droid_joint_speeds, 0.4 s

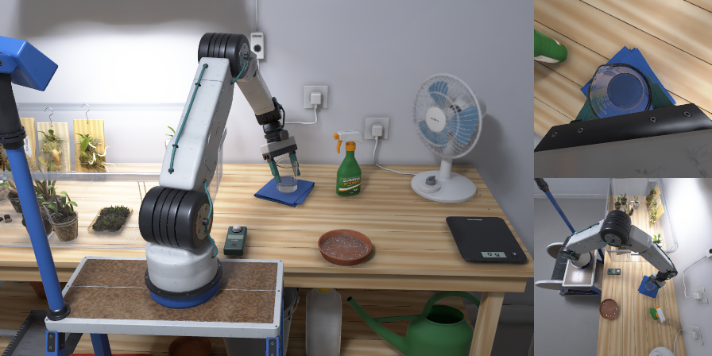R joints 14 45 89 -24 66 -39, 807 -256 69, -36 -30 -88, -64 77 0, 69. Camera -743 -308 873, 88 7 -46, 6 -100 -2

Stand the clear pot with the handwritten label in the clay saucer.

[0.00, 0.00, 0.00, 0.00, 0.00, 0.00, 0.16]
